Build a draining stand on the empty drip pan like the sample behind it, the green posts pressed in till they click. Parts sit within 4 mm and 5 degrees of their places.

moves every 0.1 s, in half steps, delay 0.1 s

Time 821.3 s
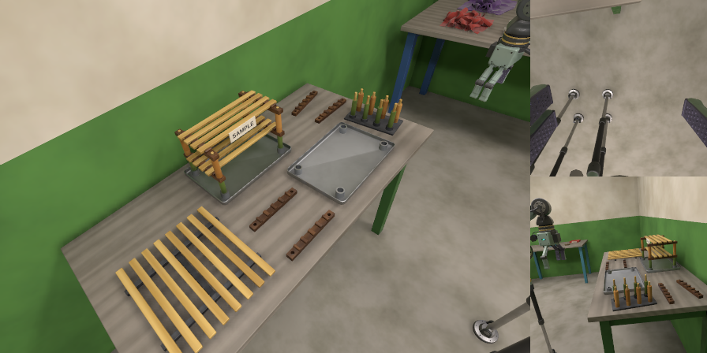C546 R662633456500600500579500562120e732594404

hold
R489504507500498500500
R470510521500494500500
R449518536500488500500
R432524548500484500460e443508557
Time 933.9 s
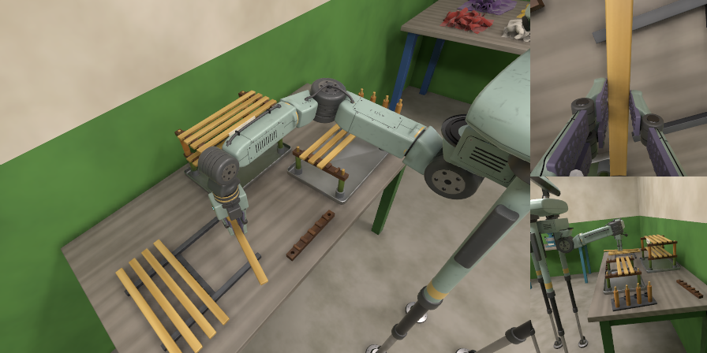C546 R468667366499600500409499459021e534609429

R589470558500528498500e576478569
R587472558498528496500e579482563
R587472560498530498500e583482557
R587474562500530498500e592480554
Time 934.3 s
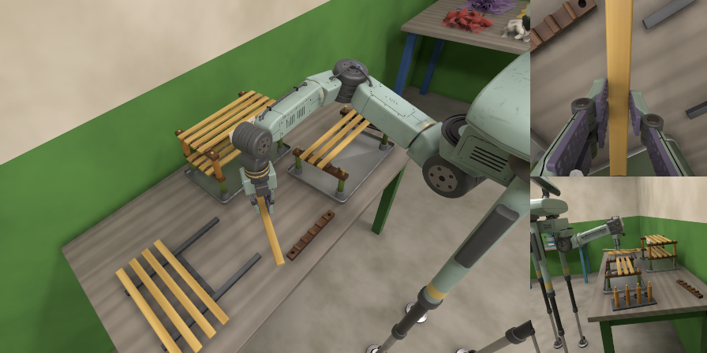C546 R485661377499600500403499477021e546606440

R587476562500528498500e594484548
R585480564500528498500e599486543
R585482566500530498500e603490537
R585486566500530498500e608496531
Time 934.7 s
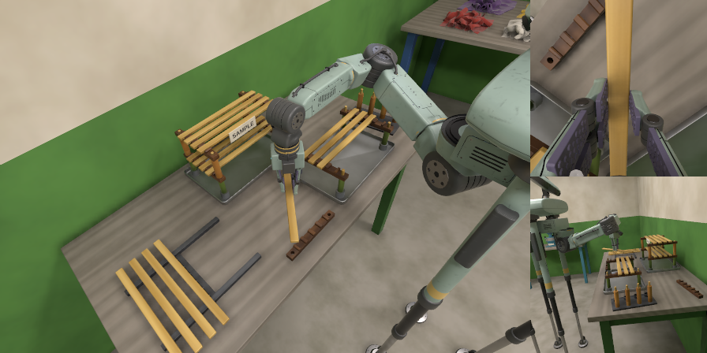C546 R504656391499600500400499499021e568602451

R585488566500530498500e612500526
R584492568500530498500e617504520
R586496570498530498500e623508513
R584498572498530498500e624512503
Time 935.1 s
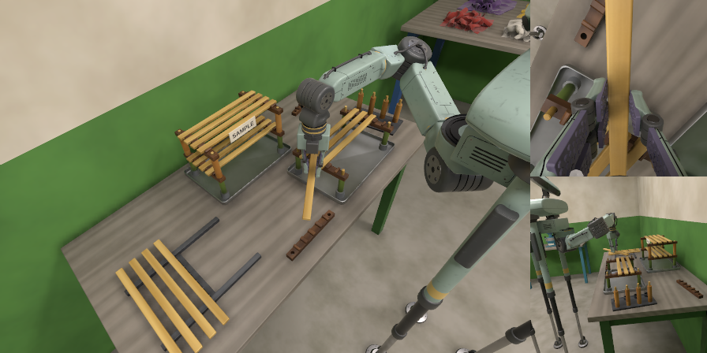C546 R522654405499600500402499521021e593602457

R580498569500528498500e619514494
R582498571500530498500e620518486
R580496573500530500500e615518476
R580498575500530500500
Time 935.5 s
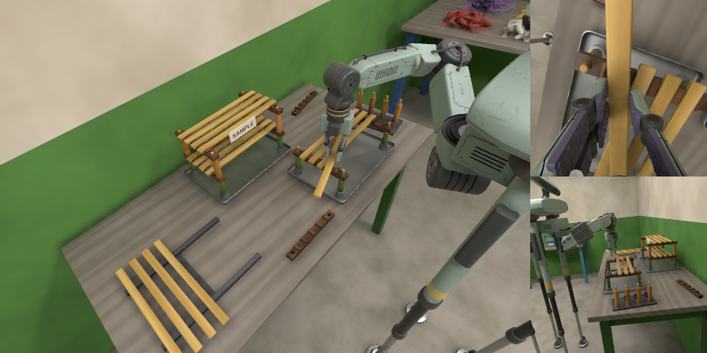C546 R543654423499600499411500545021e627607454

R576498573502528498500
R570498568502526498500e588496455
R561498562500524498500e579470449
R550498551500520500500e562482457
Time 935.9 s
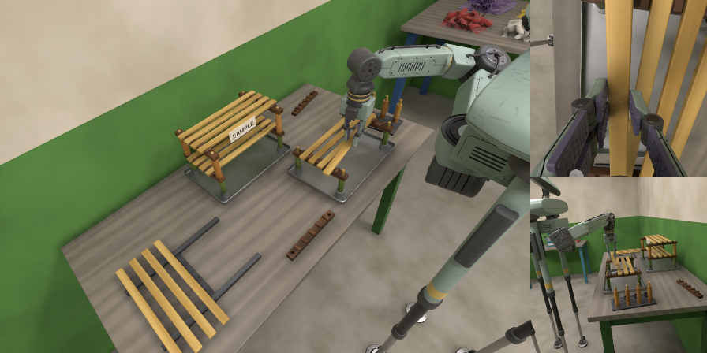C546 R558653438500600500422500562021e647607445

R537498535500514500500
R520500520
R505500506
hold
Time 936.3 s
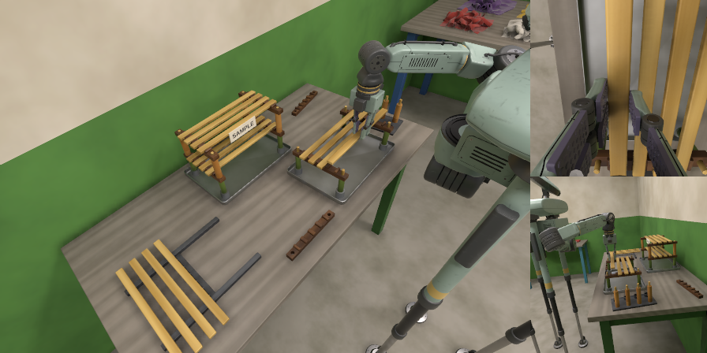C546 R563653443500600499426500567021e653608441

hold
hold
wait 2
R500518500502502500500
R502536500
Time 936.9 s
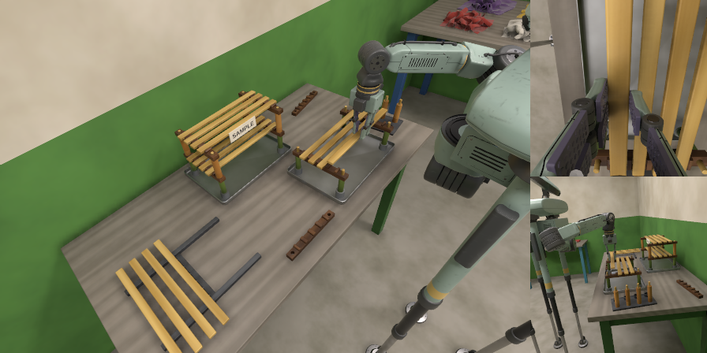C546 R563653443500600500426500567021e652608441

R502538500
R500530500
R500522500
R500520500e502500498
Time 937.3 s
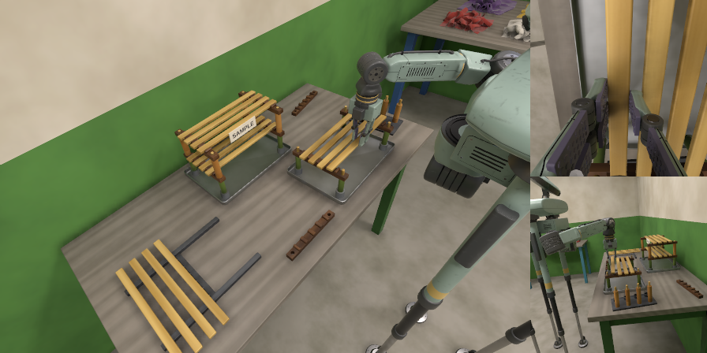C546 R563661443500600501426500568021e653612442

R500514500e500498498
R500510500
hold
hold
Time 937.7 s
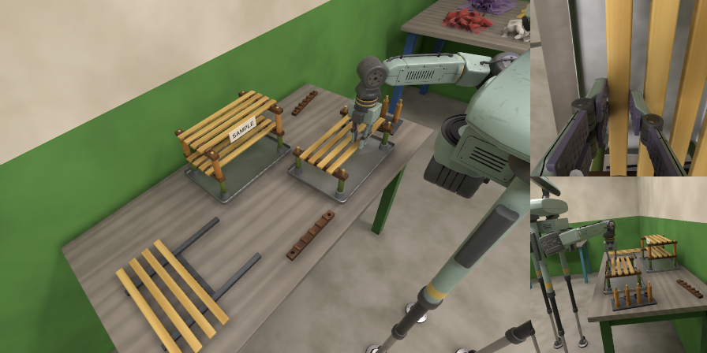C546 R563664443499600500426500567021e654613442

R500502500502502498510
R500502500502502498503
R500502500
R500500500500500500500
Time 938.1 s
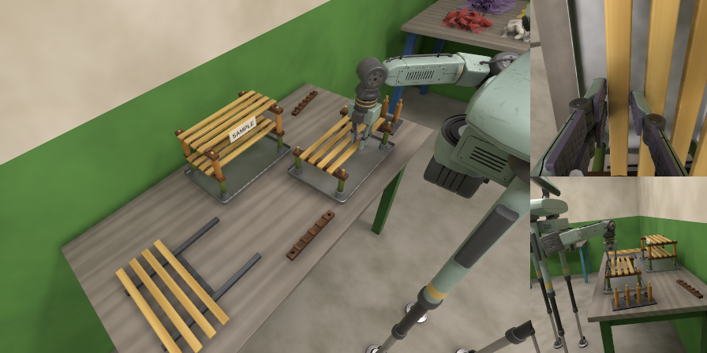C546 R563664443500600501427500568024e654613442

hold
hold
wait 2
R500478500
R503456506500502500511
